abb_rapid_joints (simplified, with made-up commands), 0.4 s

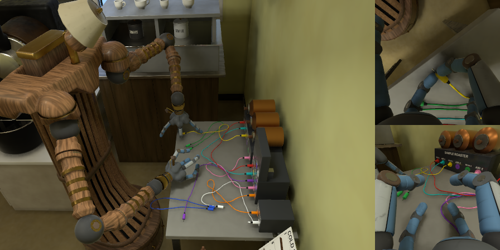R joints 55 65 -130 118 -88 -21 -87, 549 85 98, 41 91 -6, 62 -33 -71, 76, tips 0 -48 179, 47 0 179, 0 48 179, -48 0 179. L joints 79 93 -128 140 60 -64 -1, 382 358 7, 1 0 -100, -37 93 0, 6, tips 0 12 162, 128 0 170, 0 -13 163, -132 0 169. Torso joints 351. Base. Camera 950 -1029 1328, -27 72 -64, 95 31 -5
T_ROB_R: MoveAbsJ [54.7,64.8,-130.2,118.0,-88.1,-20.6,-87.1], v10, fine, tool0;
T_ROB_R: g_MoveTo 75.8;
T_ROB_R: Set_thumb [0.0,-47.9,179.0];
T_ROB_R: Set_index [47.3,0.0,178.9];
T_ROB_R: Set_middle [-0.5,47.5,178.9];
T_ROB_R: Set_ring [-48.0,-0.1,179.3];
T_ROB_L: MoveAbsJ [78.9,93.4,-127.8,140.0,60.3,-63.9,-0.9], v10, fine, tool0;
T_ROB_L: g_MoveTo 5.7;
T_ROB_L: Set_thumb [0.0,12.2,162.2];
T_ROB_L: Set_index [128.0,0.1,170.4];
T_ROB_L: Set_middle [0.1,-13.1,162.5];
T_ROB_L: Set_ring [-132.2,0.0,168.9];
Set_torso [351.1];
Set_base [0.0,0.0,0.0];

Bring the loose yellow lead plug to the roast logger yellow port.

T_ROB_R: g_MoveTo 76.2;
T_ROB_R: Set_thumb [0.0,-47.4,178.7];
T_ROB_R: Set_index [47.8,0.0,179.2];
T_ROB_R: Set_middle [-0.5,47.8,179.0];
T_ROB_R: Set_ring [-48.0,-0.2,179.3];
T_ROB_L: MoveAbsJ [79.0,96.0,-125.0,141.4,64.5,-64.0,-1.5], v80, fine, tool0;
T_ROB_L: g_MoveTo 0.0;
T_ROB_L: Set_thumb [0.0,-11.3,139.3];
T_ROB_L: Set_index [116.5,0.1,176.1];
T_ROB_L: Set_middle [0.1,22.0,124.6];
T_ROB_L: Set_ring [-129.8,0.2,170.6];
Set_base [0.1,0.0,0.0];
